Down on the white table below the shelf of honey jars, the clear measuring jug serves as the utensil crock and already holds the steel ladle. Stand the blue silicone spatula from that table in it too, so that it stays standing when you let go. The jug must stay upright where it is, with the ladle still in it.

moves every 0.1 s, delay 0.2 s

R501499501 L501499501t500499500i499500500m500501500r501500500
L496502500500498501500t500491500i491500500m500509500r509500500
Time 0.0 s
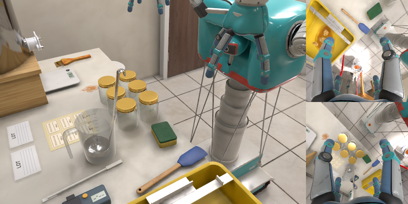C536 R494559470501600499549499413126t500427623i572500623m500572623r428500623e502520540 L542563370501600500451500587126t500573623i573500623m500427623r427500623e612524380

L488506500500495501500t500488500i488500500m500512500r512500500
L480512500500492502500t500489500i489500500m500511500r511500500
L473518500501490503500t500492500i489500500m500511500r511500500
R501498500 L470521500501488503500t500494500i489500500m500511500r511500500
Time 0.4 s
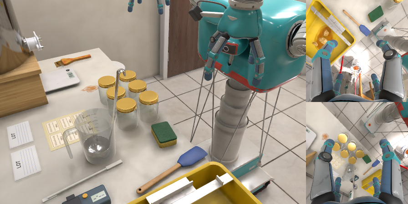C536 R494559470501600499549499413126t500427623i572500623m500572623r428500623e502520540 L537566370499600500445499583109t500561623i561500623m500439624r439500624e608524380

L470523500500487503500t500495500i489500500m500511500r511500500
L472525500500488503500t500495500i489500500m500511500r511500500
L474526499500488503500t500494500i489500500m500511500r511500500
L475528499500487504500t500492500i489500500m500511500r511500500e481508503
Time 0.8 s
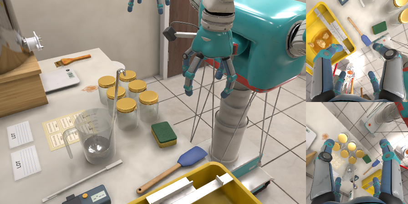C536 R494559470501600500549499413126t500427623i572500623m500572623r428500623e502520540 L525575370496600501432497573091t500554624i550500623m500450624r450500623e600527381

L477529500499488504500t500491500i489500500m500511500r511500500
L480530501499488503500t500491500i495500500m500505500r505500500
L482532500499488503500t500491500i496500500m500504500r504500500
L484533500499488503500t500497500i494500499m500506499r506500499
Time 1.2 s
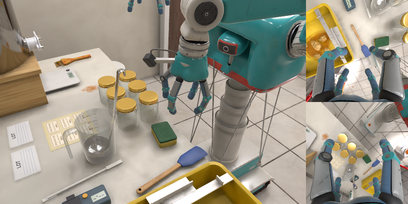C536 R494559470501600500549499413126t500427623i572500623m500572623r428500623e502520540 L514589369491600499420493559069t500545624i537500624m500463624r463500624e591531382

L486534501499488503500t500489497i480500494m500520494r520500494
L488535500499487503500t500497499i497500499m500503499r503500499
L490536500499487503500t500488497i490500497m500510497r510500497
L493537501499488503500t500501501i510500502m500490502r490500502
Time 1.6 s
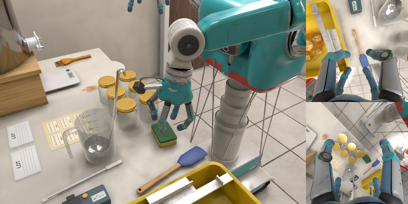C536 R494559470501600499549499413126t500427623i572500623m500572623r428500623e502520540 L506604369488599495410491543047t500535622i526500621m500474621r474500621e584536382

L495537501499488503500t500502501
L496534501499489503500i509500502m500491502r491500502
L498530500498490503500e493514497
L500523500499492502500e496514495
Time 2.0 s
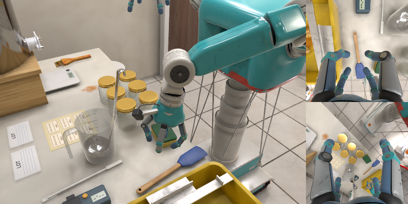C536 R494559470501600500549499413126t500427623i572500623m500572623r428500623e502520540 L503623369485598490404487523053t500534623i533500623m500467623r467500623e578544381

L501517501499494501500e498511496
L500509501499497501500
L500502501
hold
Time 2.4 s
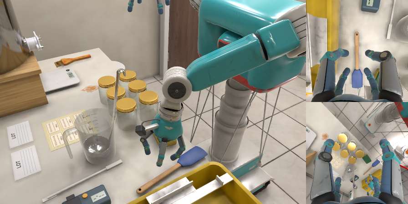C536 R494559470501600500549499413126t500427623i572500623m500572623r428500623e502520540 L502632369484598487402485514055t500534623i534500623m500466623r466500623e577548380

hold
hold
hold
hold
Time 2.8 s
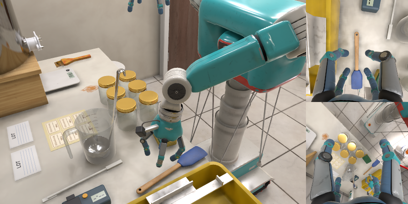C536 R494559470501600500549499413126t500427623i572500623m500572623r428500623e502520540 L502632369483598487402485515055t500534623i534500623m500466623r466500623e577548380

L501497501
L501496501
L501497500
hold
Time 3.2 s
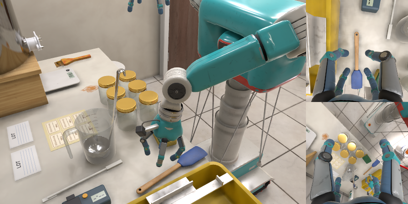C536 R494559470501600500549499413126t500427623i572500623m500572623r428500623e502520540 L502631369483598487402485515055t500534623i534500623m500466623r466500623e577548380

hold
L500508499t500496500i496500500m500504500r504500500
L499519498t500496499i494500499m500506499r506500499
L497528497t500498500i498500500m500502500r502500500
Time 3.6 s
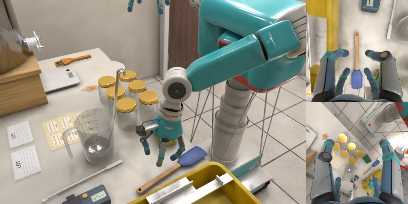C536 R494559470501600500549499413126t500427623i572500623m500572623r428500623e502520540 L502631369483598487402485515055t500534623i534500623m500466623r466500623e577548380

L495532496t500496500i494500499m500506499r506500499
L495529497t500490498i486500496m500514496r514500496
L496524497t500499500i497500500m500503500r503500500
L497520498t500503501i504500502m500496502r496500502
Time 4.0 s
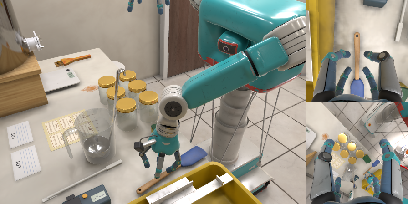C536 R494559470501600500549499413126t500427623i572500623m500572623r428500623e502520540 L501645367484598487402486515044t500529623i528500622m500472622r472500622e573556379

L498517498
L499511499i505500501m500495501r495500501
L499506499
hold
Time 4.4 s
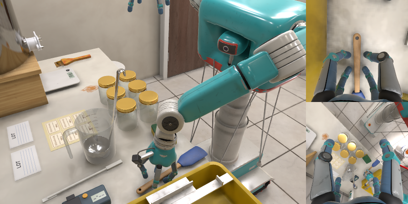C536 R494559470501600500549499413126t500427623i572500623m500572623r428500623e502520540 L499654366484598487402485515044t500530623i528500623m500472623r472500623e570564380

L501501500
hold
L501501500r498500501
Lt500496500i496500500m500503501r503500501
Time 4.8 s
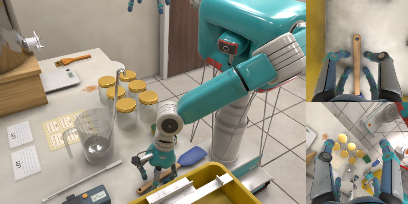C536 R494559470501600499549499413126t500427623i572500623m500572623r428500623e502520540 L499654366483598487402485515045t500530623i530500623m500471623r471500623e570565380

Lt500488500i488500500m500511501r511500501
Lt500488500i488500500r511500500
Lt500497499i496500499m500504499r504500499
Lt500492497i488500495m500511495r512500495
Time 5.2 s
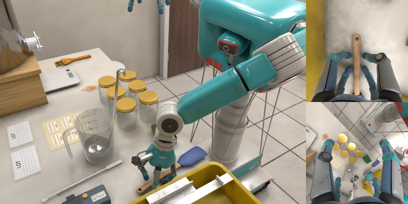C536 R494559470501600499549499413126t500427623i572500623m500572623r428500623e502520540 L499654366483598487402485515032t500522623i524500623m500477623r477500623e570565380

Lt500488493i481500490m500519490r519500490
Lt500484492i478500488m500523488r523500488
Lt500488494
Lm500520489
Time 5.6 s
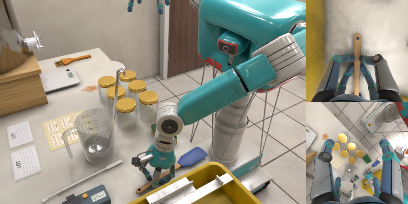C536 R494559470501600500549499413126t500427623i572500623m500572623r428500623e502520540 L499655366483598487402485515019t500516621i516500621m500483621r483500622e570565380

hold
hold
hold
hold
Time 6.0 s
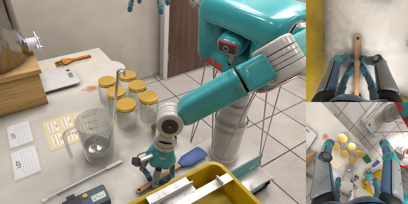C536 R494559470501600500549499413126t500427623i572500623m500572623r428500623e502520540 L499655366483598487402485515018t500515621i516500621m500484621r483500622e570565380

L501495500
L501490500
L500480501
L500470501
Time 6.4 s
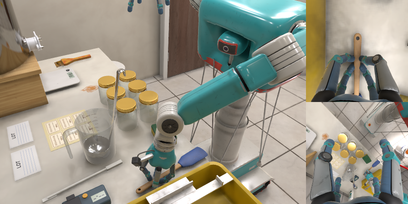C536 R494559470501600500549499413126t500427623i572500623m500572623r428500623e502520540 L499654366483598487402485515018t500515621i516500621m500484621r483500622e570565380

L501462501
L501456501
L501457501
L501464500e504481504
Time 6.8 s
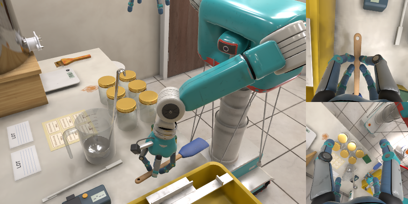C536 R494559470501600500549499413126t500427623i572500623m500572623r428500623e502520540 L499641366483598487402485515018t500515621i516500621m500484621r483500622e572558380

L501475500e503486504
L500483501e502494501
L500491501e501498500
hold
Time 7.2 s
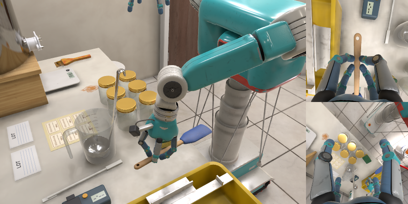C536 R494559470501600500549499413126t500427623i572500623m500572623r428500623e502520540 L499628366483598487402485515018t500515621i516500621m500484621r483500622e575550381

hold
L501499500
hold
hold
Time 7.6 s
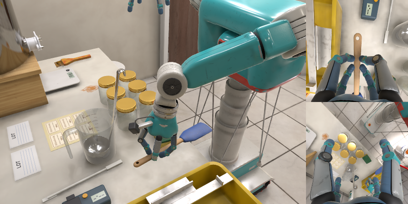C536 R494559470501600500549499413126t500427623i572500623m500572623r428500623e502520540 L499627366483598487402485515018t500515621i516500621m500484621r483500622e576549381

L500487500499502503500
L498475499497504507500
L497463499495507510500
L495456499495508512500
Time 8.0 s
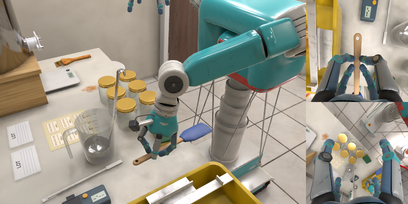C536 R493559470501600500549499413126t500427623i572500623m500572623r428500623e502520540 L498623365480597486403482517018t500515621i516500621m500484621r483500622e577548380

L493452498495509514500
L492452498495509515500
L490453499495509515500
L488454499496509514500e514490499
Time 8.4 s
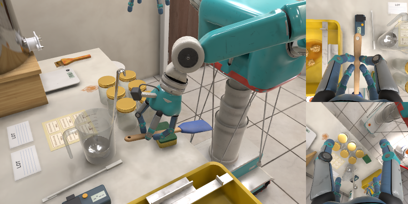C536 R494559470501600500549499413126t500427623i572500623m500572623r428500623e502520540 L495605364459590482411466531018t500515621i516500621m500484622r483500622e586540379

L485455500497509514500
L482456500497508515500
L479459501497508515500
L476462502498509515500
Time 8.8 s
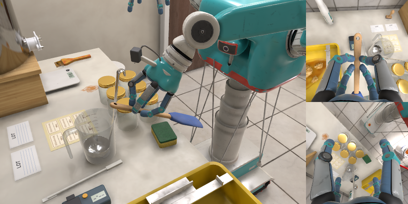C536 R494559470501600500549499413126t500427623i572500623m500572623r428500623e502520540 L488585364438577484426450544018t500515621i516500621m500484622r483500622e593535378

L472466506499509515500
L468469508499509515500
L464476511499509516500
L461483515500508516500
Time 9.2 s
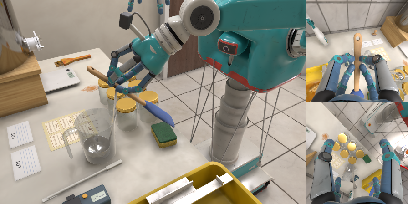C536 R494559470501600500549499413126t500427623i572500623m500572623r428500623e502520540 L476569366421561492446436555018t500516621i516500621m500484621r484500622e591537377

L460491519501508515500
L461497523501509515500
L463503526501509516500
L466506528502508516500
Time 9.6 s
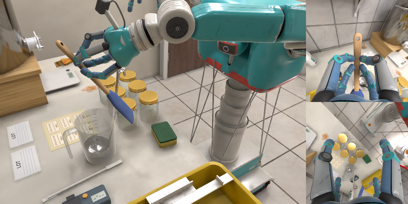C536 R494559470501600499549499413126t500427623i572500623m500572623r428500623e502520540 L455563375408538505473425561018t500516622i516500621m500484621r484500622e577550380

L472506528502507514500
L478506526502507511500
L486505521502505509500
L492504515501503506500
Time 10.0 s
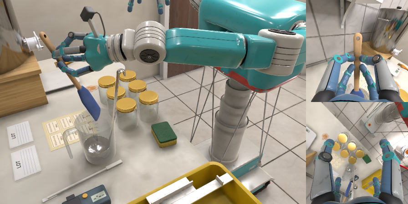C536 R494559470501600500549499413126t500427623i572500623m500572623r428500623e502520540 L443565385403519516494421560018t500516622i516500622m500484621r484500622e568561383

L497500508500502503500
L500498503500501501500
L501498501
hold
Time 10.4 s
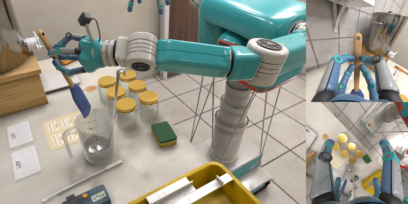C536 R494559470501600499549499413126t500427623i572500623m500572623r428500623e502520540 L439566391403512521503420559018t500516622i516500621m500484621r484500622e563570386

hold
hold
hold
L501497502
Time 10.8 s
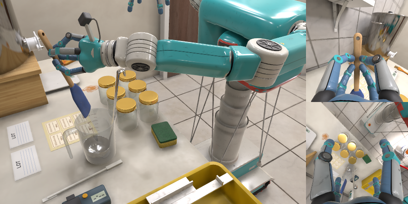C536 R494559470501600500549499413126t500427623i572500623m500572623r428500623e502520540 L439566391403512521503419559018t500516622i516500622m500484621r484500622e563570386

hold
hold
hold
L501508500
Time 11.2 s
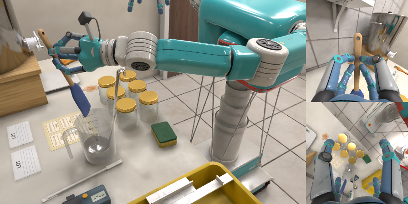C536 R494559470501600500549499413126t500427623i572500623m500572623r428500623e502520540 L439566391403512521503419559018t500516622i516500622m500484621r484500622e563570386

L501519500500501498500
L500528500500503495500
L500532500500503494500
L500535501500503495500
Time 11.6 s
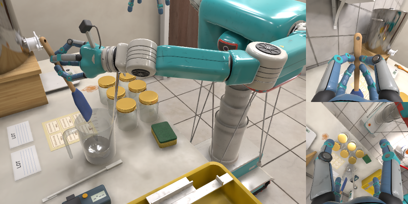C536 R494559470501600500549499413126t500427623i572500623m500572623r428500623e502520540 L439574391404515523501419559018t500516622i516500621m500484621r484500622e562574386

L501535500500502497500
L501536500
L501535500499500499500
L501530500
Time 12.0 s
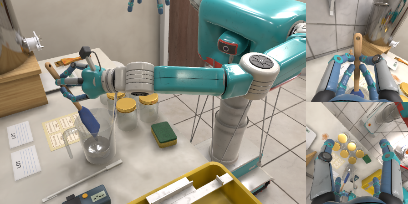C536 R494559470501600500549499413126t500427623i572500623m500572623r428500623e502520540 L439588391405520525499419559018t500516622i516500622m500484621r484500622e561580387

L501525501
L501520500
L501516501
L501510501
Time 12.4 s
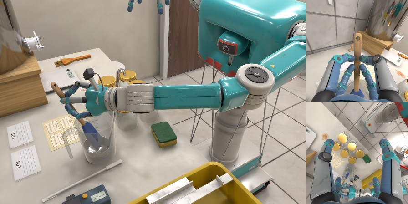C536 R494559470501600500549499413126t500427623i572500623m500572623r428500623e502520540 L439602391406521525498420560018t500516622i516500622m500484621r484500622e561589388

L501506500
L501502500
L501501501
hold
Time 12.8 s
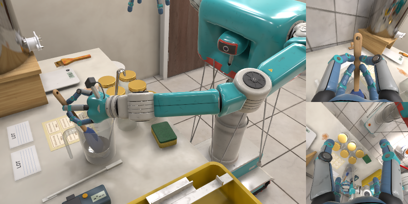C536 R494559470501600500549499413126t500427623i572500623m500572623r428500623e502520540 L439607391405521525498420560018t500516622i516500622m500484621r484500622e561593390

hold
hold
hold
hold
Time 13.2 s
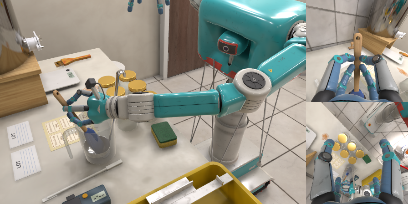C536 R494559470501600500549499413126t500427623i572500623m500572623r428500623e502520540 L439607391405521525498420560018t500516622i516500622m500484621r484500622e561593390

L500499500
hold
L501498500
hold
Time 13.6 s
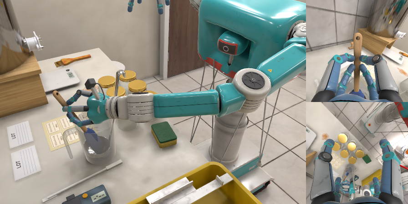C536 R494559470501600500549499413126t500427623i572500623m500572623r428500623e502520540 L439607391405521525498420560018t500516622i516500622m500484621r484500622e561593390

hold
hold
Lt500489494i483500490m500516491r517500490
Lt500499498i495500496m500504497r505500496
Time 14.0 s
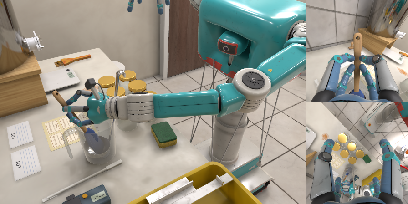C536 R494559470501600500549499413126t500427623i572500623m500572623r428500623e502520540 L439607391405521525498420560018t500516622i517500622m500484621r484500622e561593390

Lt500511501i510500501m500489501r490500501
Lt500515501i515500502m500484502r484500501
Lt500514501i516500502m500483502r484500501
Li509500501m500491501r491500501
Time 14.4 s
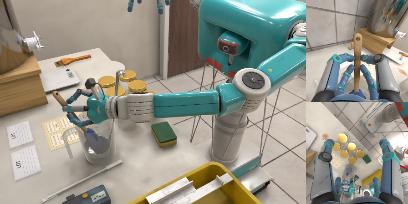C536 R494559470501600500549499413126t500427623i572500623m500572623r428500623e502520540 L439607391405521525498420560035t500525623i523500622m500477622r477500622e561593390

Lt500502500
hold
L505497499
L513495497
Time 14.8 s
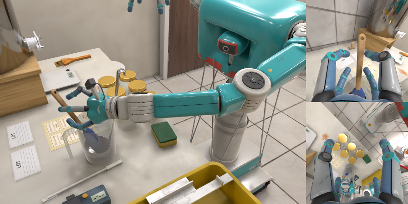C536 R494559470501600500549499413126t500427623i572500623m500572623r428500623e502520540 L439607391405521525498420560051t500532623i532500623m500468623r468500623e561593390

L523490493
L531485490500500501500
L535478488t500509500i509500500m500491500r492500500
L536471485t500517500i517500500m500483500r483500500e535471469
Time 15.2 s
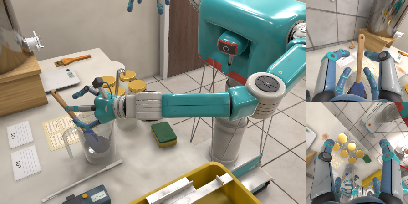C536 R494559470501600500549499413126t500427623i572500623m500572623r428500623e502520540 L446605388405521525498420560050t500532623i532500623m500468623r468500623e567592382

L531466486t500524500i524500500m500476500r476500500e529469477
L523466488t500527500i527500500m500473500r473500500
L515470491t500525500i526500500m500474500r474500499
L509476494t500515500m500483499
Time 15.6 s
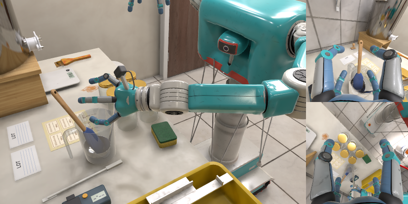C536 R494559470501600499549499413126t500427623i572500623m500572623r428500623e502519540 L460593382405520525498420560090t500553623i551500624m500449624r449500624e582581369

L505484497
Lt500502500
hold
hold
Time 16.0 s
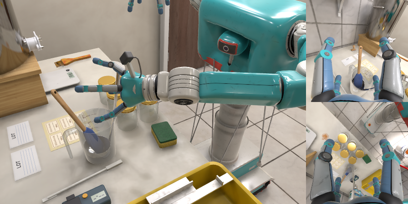C536 R494559470501600500549499413126t500427623i572500623m500572623r428500623e502520540 L463585379405520525498420560126t500572623i573500623m500428623r427500623e587574367

hold
Lt500499500
hold
hold
